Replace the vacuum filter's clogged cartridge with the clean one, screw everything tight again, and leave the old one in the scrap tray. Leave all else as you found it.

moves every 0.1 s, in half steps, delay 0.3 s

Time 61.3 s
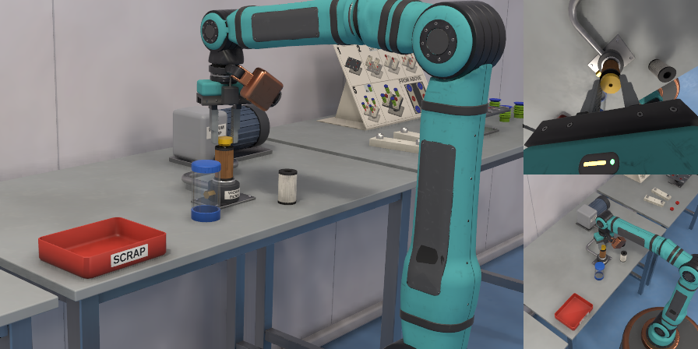C515 R482598697500600500590500544032

hold
hold
R502484500
R502470500
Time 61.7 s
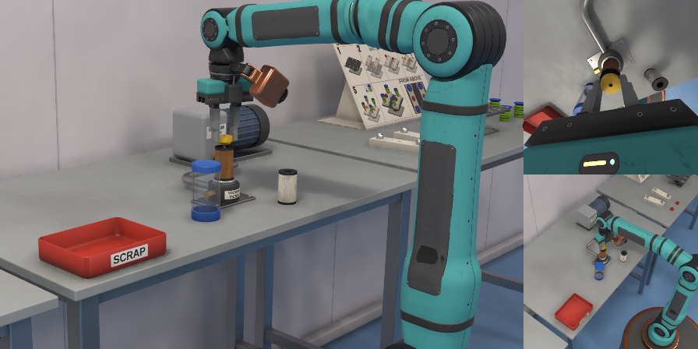C515 R482597697500600500585500553032

R507458505500502500500
R515458511500504500500
R535470532500510500500
R555486552500516500500
R578502574500524500500
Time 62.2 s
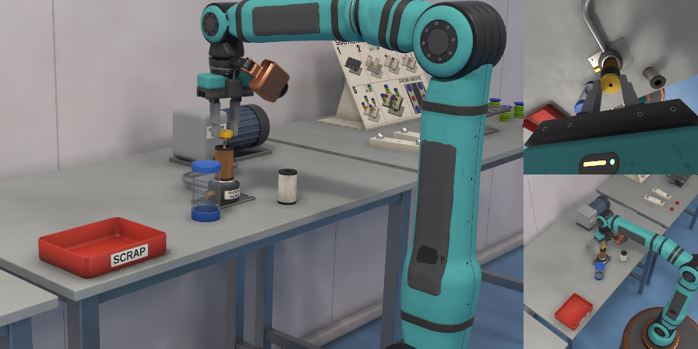C515 R483592698500600500585500553032

R591508588502528500500
R599510596502530498500
R599514596502528498500
R591532586502526498500
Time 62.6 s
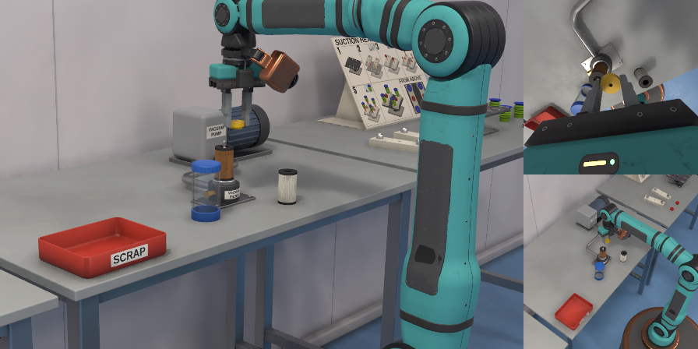C515 R492590707499600499590501544032

R576554572502520500500
R553584549502514500500
R530610527
R512626510
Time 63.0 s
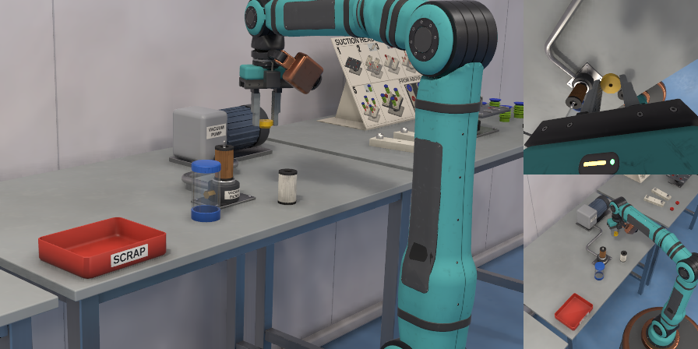C515 R507594723500600500596500529032

R504628501
R502608498
R502582498
R500556498
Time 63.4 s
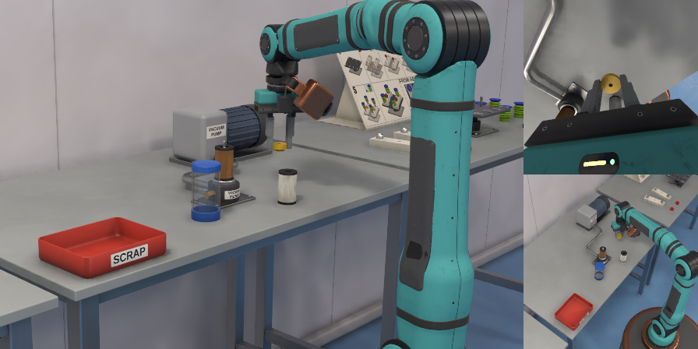C515 R512613728500600500597500525032

R500538498
hold
R502508498
hold
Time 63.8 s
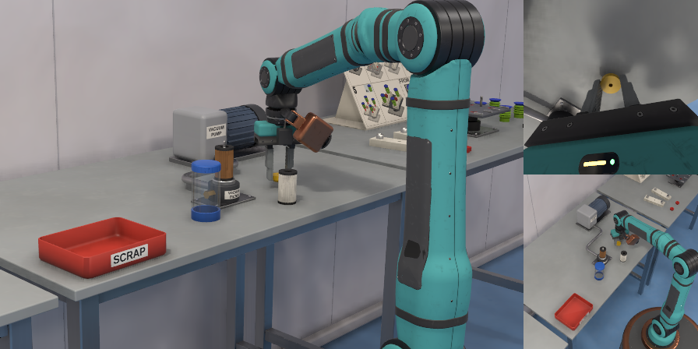C515 R512627728500600500597500525032

hold
R500498498500500500518
hold
hold
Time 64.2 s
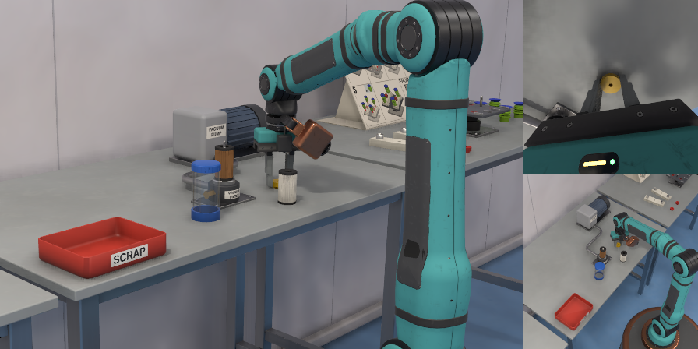C515 R512629728500600500597500525032

hold
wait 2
R502474498
R502446498500502500505
R502410498
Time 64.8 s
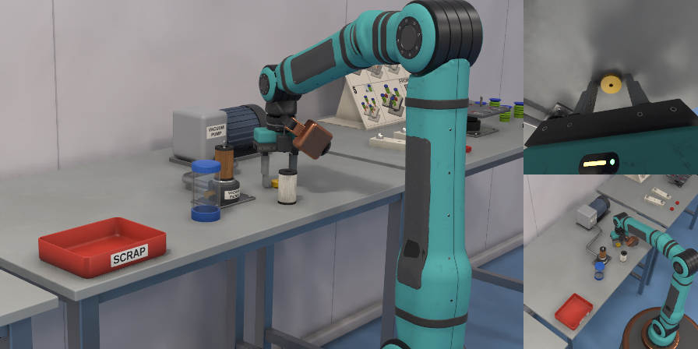C515 R512629728500600500597500525050

R500386498500500500506
R499372496
R494368493500498500504
R482378479500496500500
